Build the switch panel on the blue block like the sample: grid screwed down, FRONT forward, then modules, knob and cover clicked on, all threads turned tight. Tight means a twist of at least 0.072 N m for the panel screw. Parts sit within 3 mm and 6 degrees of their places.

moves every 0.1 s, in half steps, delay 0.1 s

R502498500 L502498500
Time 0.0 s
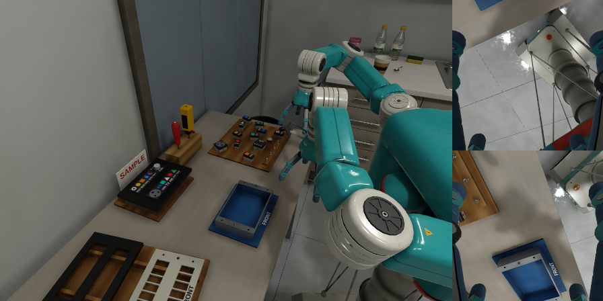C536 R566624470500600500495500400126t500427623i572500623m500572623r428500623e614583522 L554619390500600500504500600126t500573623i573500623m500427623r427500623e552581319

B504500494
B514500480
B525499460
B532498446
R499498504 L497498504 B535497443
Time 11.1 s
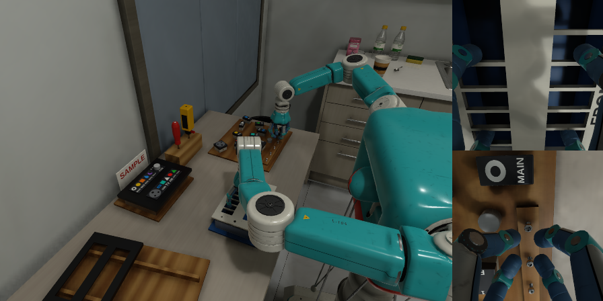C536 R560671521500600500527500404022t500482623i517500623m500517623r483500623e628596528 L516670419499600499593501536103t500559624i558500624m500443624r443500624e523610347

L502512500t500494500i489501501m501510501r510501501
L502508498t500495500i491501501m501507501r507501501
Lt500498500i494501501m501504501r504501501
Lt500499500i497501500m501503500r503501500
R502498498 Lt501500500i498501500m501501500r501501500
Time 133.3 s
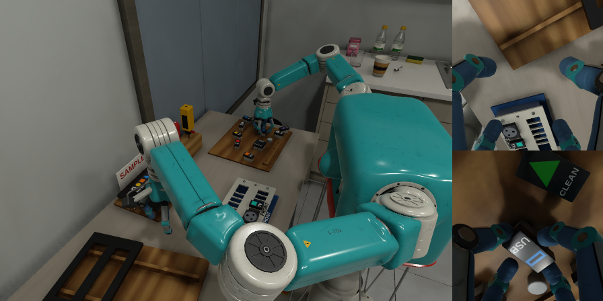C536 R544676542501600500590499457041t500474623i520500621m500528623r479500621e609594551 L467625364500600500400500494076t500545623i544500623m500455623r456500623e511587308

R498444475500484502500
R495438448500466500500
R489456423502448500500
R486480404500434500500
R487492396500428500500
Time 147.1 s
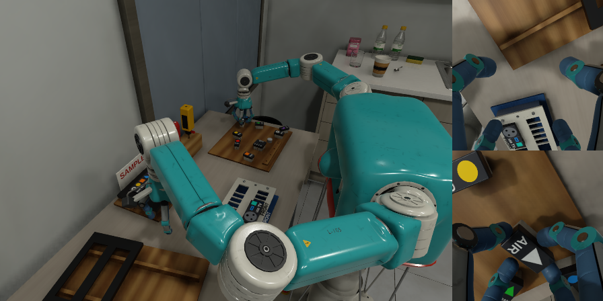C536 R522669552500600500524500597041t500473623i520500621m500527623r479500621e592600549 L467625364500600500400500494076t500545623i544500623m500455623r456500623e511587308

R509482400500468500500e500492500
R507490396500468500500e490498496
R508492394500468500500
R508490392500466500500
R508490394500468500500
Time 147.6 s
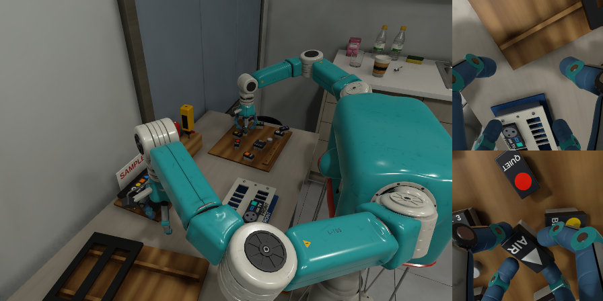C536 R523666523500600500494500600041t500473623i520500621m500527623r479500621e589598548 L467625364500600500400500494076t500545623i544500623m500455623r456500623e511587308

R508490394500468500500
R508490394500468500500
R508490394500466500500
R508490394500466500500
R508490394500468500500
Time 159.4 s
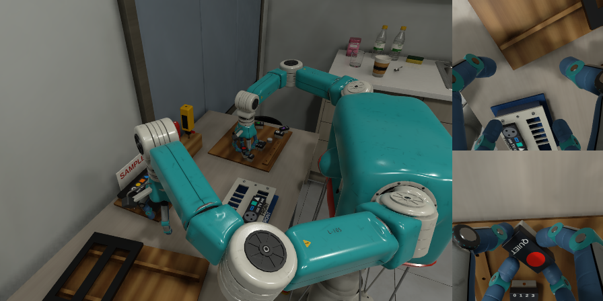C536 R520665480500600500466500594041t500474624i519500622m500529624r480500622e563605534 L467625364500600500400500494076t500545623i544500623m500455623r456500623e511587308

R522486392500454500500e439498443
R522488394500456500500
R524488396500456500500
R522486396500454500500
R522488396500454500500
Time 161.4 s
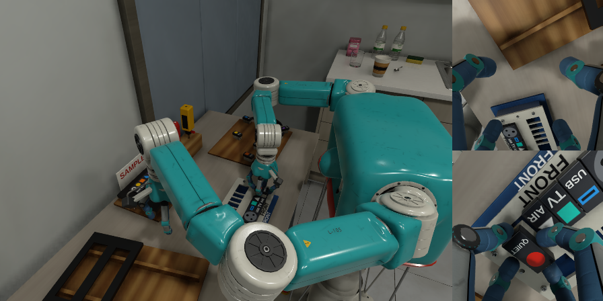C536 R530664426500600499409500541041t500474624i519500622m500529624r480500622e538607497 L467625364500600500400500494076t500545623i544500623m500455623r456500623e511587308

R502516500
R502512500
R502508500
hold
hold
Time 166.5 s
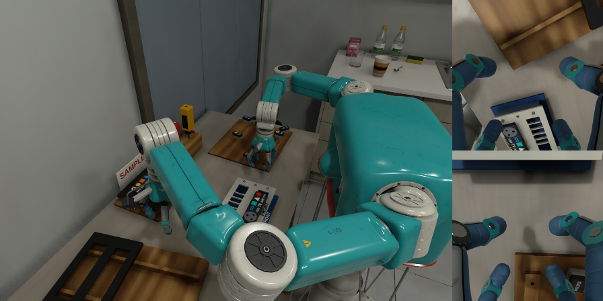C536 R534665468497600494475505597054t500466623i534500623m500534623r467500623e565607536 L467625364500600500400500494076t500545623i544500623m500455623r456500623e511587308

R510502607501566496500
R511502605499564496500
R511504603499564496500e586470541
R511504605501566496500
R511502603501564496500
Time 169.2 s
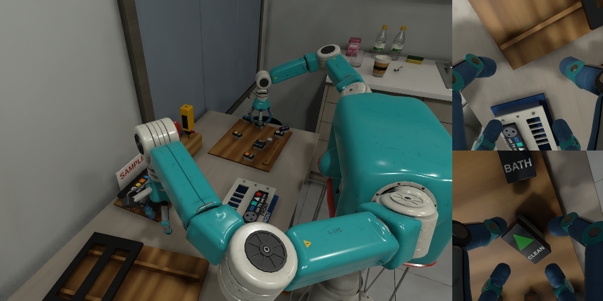C536 R543676559500600500600500491053t500467623i533500623m500533623r467500623e609595552 L467625364500600500400500494076t500545623i544500623m500455623r456500623e511587308

R502502500
hold
Rt500506500i492500500m500492500r505500500
Ri490500500m500490500
Rt500506500i495500500m500495500r505500500
Rt500501500i495500500m500499500r505500500
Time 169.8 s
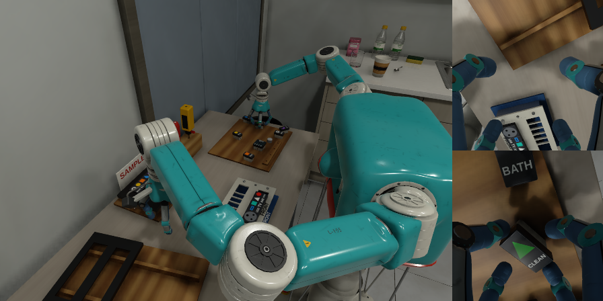C536 R543677559500600500600500491043t500471624i526500623m500527623r471500623e609595552 L467625364500600500400500494076t500545623i544500623m500455623r456500623e511587308

Rr505500500
Rt500505498i495500498m500493498r504500498
Rt500506498i495500498m500491498r504500498
Rt500506498i496500498r504500498
R502488498
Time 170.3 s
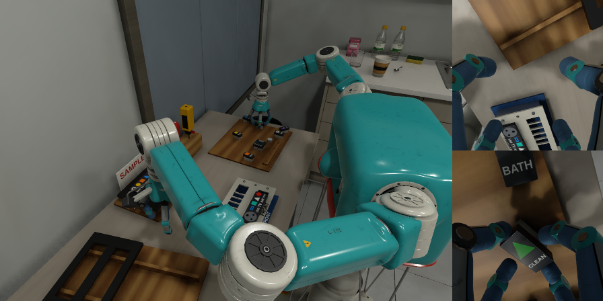C536 R543677559500600500600500491041t500472623i521500622m500527623r477500622e609595552 L467625364500600500400500494076t500545623i544500623m500455623r456500623e511587308

R502470498r501500500
R499456482m500492497
R498450451500504500500
R497460420500506500500
R496476402500508498500
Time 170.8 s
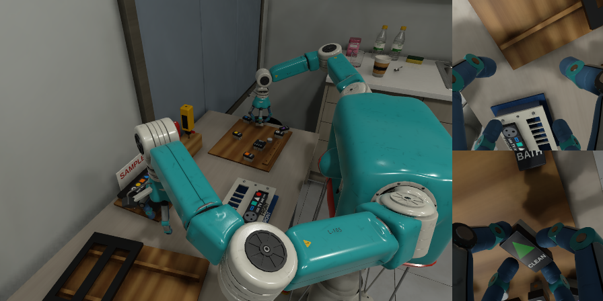C536 R542668552500600500599500489041t500472623i519500621m500527623r479500621e611591551 L467625364500600500400500494076t500545623i544500623m500455623r456500623e511587308

R496486394500508498500
R496490394500508500500
R494490391500508500500
R494490393500508500500
R494490391500508500500e448518495
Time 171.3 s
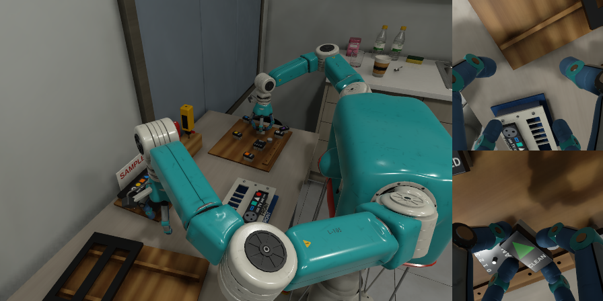C536 R540666524500600500598500482041t500472623i519500621m500527623r479500622e603594551 L467625364500600500400500494076t500545623i544500623m500455623r456500623e511587308

R496490394500508500500e439514490
R494490391500508500500e429520486
R494490391500508500500
R494490391500510500500
R496490392500510500500
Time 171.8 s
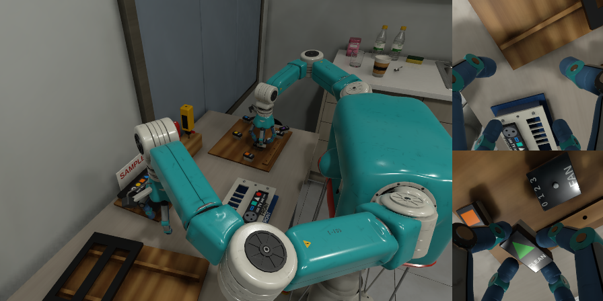C536 R538664495500600500597500475041t500472623i519500621m500527623r479500622e583600546 L467625364500600500400500494076t500545623i544500623m500455623r456500623e511587308

R494490393500508500500
R494490393500508500500
R494490391500508500500
R496490394500508500500
R496490394500508502500
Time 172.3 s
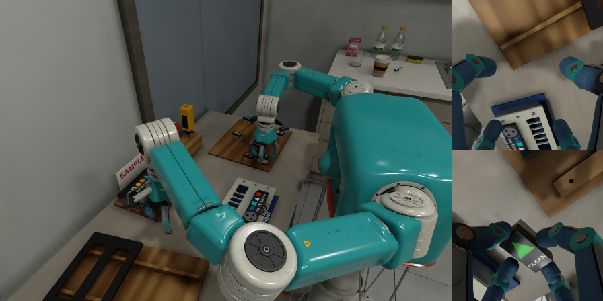C536 R536662465500600500594500467041t500472623i519500621m500527623r479500622e558606530 L467625364500600500400500494076t500545623i544500623m500455623r456500623e511587308

R494490393500508502500e424504410
R495492396500508500500e432500407
R495492398500508500500
R498494416500506500500
R500498441500504502500
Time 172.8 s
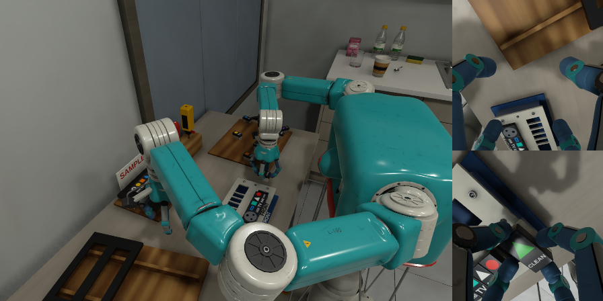C536 R534660438500600500592500460041t500472623i519500621m500527623r479500622e541607507 L467625364500600500400500494076t500545623i544500623m500455623r456500623e511587308

R499502467
R500504488498502500500
R500506498
R502506500
R502504500
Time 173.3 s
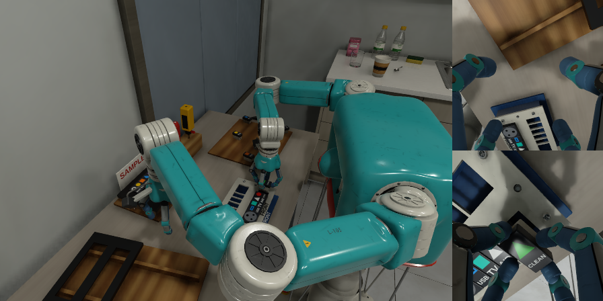C536 R533661432500600500591499459041t500472623i519500621m500527623r479500622e540608503 L467625364500600500400500494076t500545623i544500623m500455623r456500623e511587308

hold
hold
hold
R498502498
R497508495
R496514497502502500500
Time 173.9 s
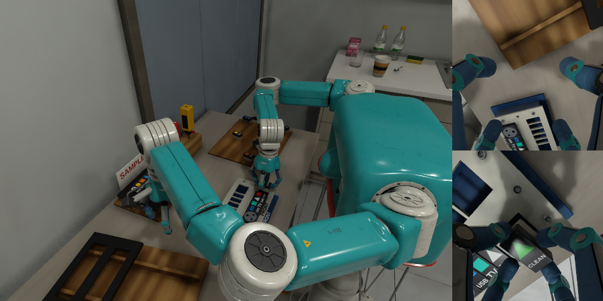C536 R533663431500600500591499459041t500472623i519500621m500527623r479500622e540609502 L467625364500600500400500494076t500545623i544500623m500455623r456500623e511587308

R500518500
R502518500
R502514498
hold
R502500500
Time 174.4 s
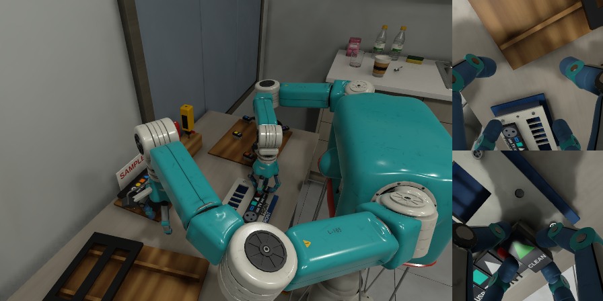C536 R532668431500600500591500458041t500472623i519500621m500527623r479500622e540612502 L467625364500600500400500494076t500545623i544500623m500455623r456500623e511587308

hold
hold
R500502500t500508498i496500499m500489496r504500499
R500504500t500509497i493500497m500487495r507500497
Rt500503499i498500499m500496499r502500499
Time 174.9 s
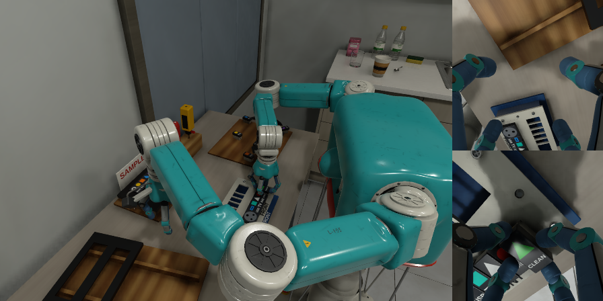C536 R532668431500600500591500458041t500473623i518500621m500526623r480500621e540612502 L467625364500600500400500494076t500545623i544500623m500455623r456500623e511587308

Rt500499500i503500501m500501500r496500501
Rt500497500i505500501m500503500r494500501
Rt500496500i506500501m500503500r493500501
Rt500496500i505500500m500503500r494500501
Rt500499500i506500500r494500501
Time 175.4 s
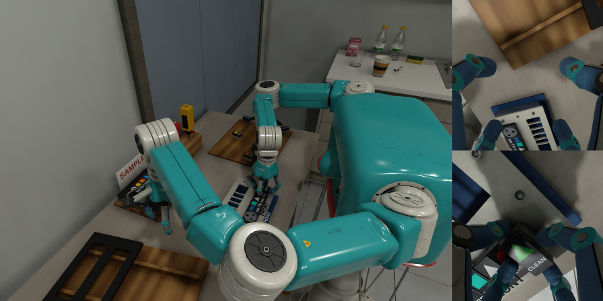C536 R532668431500600500591500458047t500469623i521500621m500529623r477500621e540612502 L467625364500600500400500494076t500545623i544500623m500455623r456500623e511587308

Rr494500501
R502496498
R502488500r495500501
R502478500
R502474500i502500501r499500501
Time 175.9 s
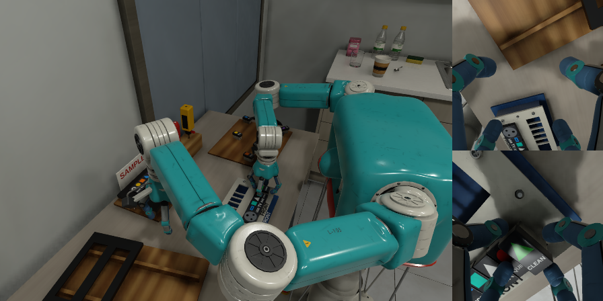C536 R532668431500600500591500458049t500469623i526500621m500531623r471500622e540612502 L467625364500600500400500494076t500545623i544500623m500455623r456500623e511587308

R502476500i503500502
R502484500i504500502r500500501
Rr499500500
Rr499500500
R502498498t500505500i496500500m500496500r504500500
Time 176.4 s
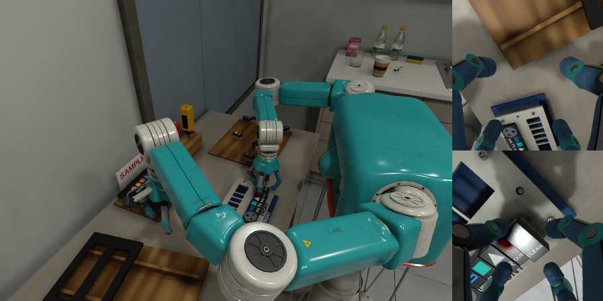C536 R532663431500600500591500458049t500469623i530500623m500531623r469500623e540609502 L467625364500600500400500494076t500545623i544500623m500455623r456500623e511587308

Rt500513500i488500500m500488500r512500500
Rt500513500i488500500m500488500
Rt500504498i494500498m500495498r505500498
Rt500515492i478500489m500478489r522500489
Rt500503499i497500499m500497499r503500499
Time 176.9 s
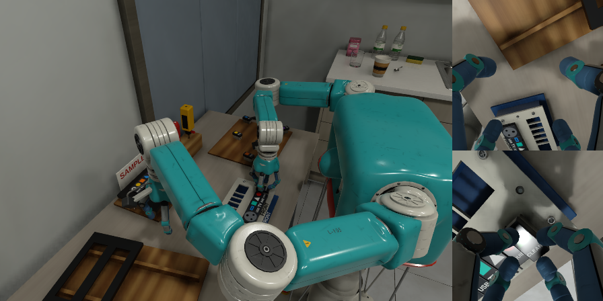C536 R532663431500600500591500458026t500481622i519500622m500520622r480500622e540609502 L467625364500600500400500494076t500545623i544500623m500455623r456500623e511587308

Rt500512495i484500492m500484492r516500492
Rt500518489i476500482m500476483r523500483
Rt500495504i507500505m500506505r494500505
Rt500493504i507500505m500507505r492500506
R502500500t500491504i511500506m500510505r489500506
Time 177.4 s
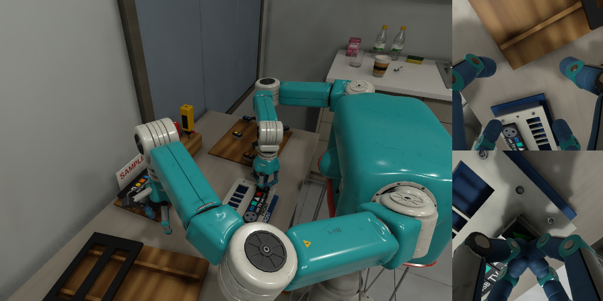C536 R532663431500600500591500458011t500487621i510500620m500511621r489500620e540609502 L467625364500600500400500494076t500545623i544500623m500455623r456500623e511587308

R502508500t500495502m500506503
R502518500
R500526500
R500532500
R500538500498500500500
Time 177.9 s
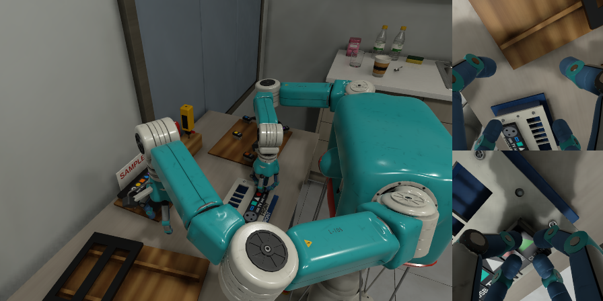C536 R532667431500600500591500458019t500484622i517500623m500516622r483500623e540611502 L467625364500600500400500494076t500545623i544500623m500455623r456500623e511587308

R502534500494500501500
R502530502489500504500m500503502
R502532502487500504500t500497502
R502532500492500501500t500500501i496500499m500499501r502500500
R500528500t500502500i493500497m500496500r504500498
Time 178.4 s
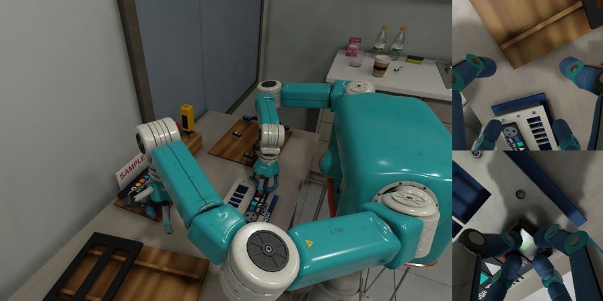C536 R532668431495600492591501458018t500485621i516500623m500516621r483500622e542614506 L468625364500600500400500494076t500545623i544500623m500455623r456500623e511587308

R500516498t500500501i496500498m500498500r502500499
R502498500t500496502i504500500m500504502r496500501
R500480512t500484502i517500501m500516502r484500502
R497466530500502500500t500480502i519500502m500519502r482500502
R492472559500506500500t500486500i515500501m500514501
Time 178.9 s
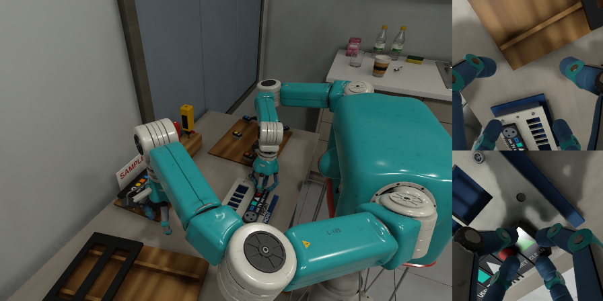C536 R532665434497600493590500457041t500472623i526500623m500526623r474500623e543612509 L467625364500600500400500494076t500545623i544500623m500455623r456500623e511587308

R487490587500508498500t500495500
R483502601502508498500
R483504603502508498500
R483502601502510498500
R483502601502510498500
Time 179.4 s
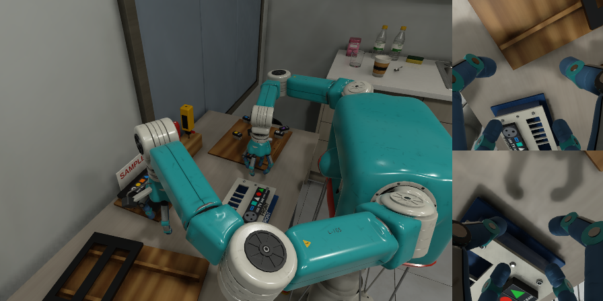C536 R528665457497600494587499451053t500467623i533500623m500533623r467500624e554610525 L467625364500600500400500494076t500545623i544500623m500455623r456500623e511587308

R483504601502508498500
R483504601502508498500
R483504601502510498500e556480542
R483502603502510498500
R483502601502508498500
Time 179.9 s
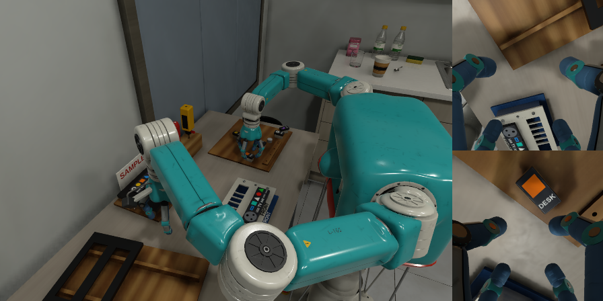C536 R523667485498600496583499444053t500467623i534500623m500533623r467500624e570606539 L467625364500600500400500494076t500545623i544500623m500455623r456500623e511587308

R483504601500508500500
R483504601502510500500
R483502601502510498500
R481502598502508498500
R483504601502508500500
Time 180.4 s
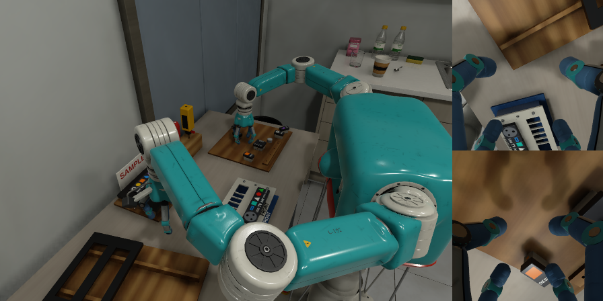C536 R519668513500600498578499437053t500467623i534500623m500533623r467500624e581603545 L467625364500600500400500494076t500545623i544500623m500455623r456500623e511587308

R484504595502508500500
R485504587502508498500
R490508561502506498500
R494510535
R500506514
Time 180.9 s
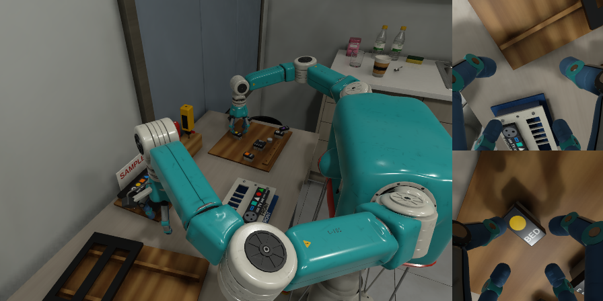C536 R515671535501600500574499433053t500467623i534500623m500533623r467500624e584604547 L467625364500600500400500494076t500545623i544500623m500455623r456500623e511587308

R501500504
hold
hold
R498510500t500501500i499500500m500499500
R496520499500498502500
R498526500
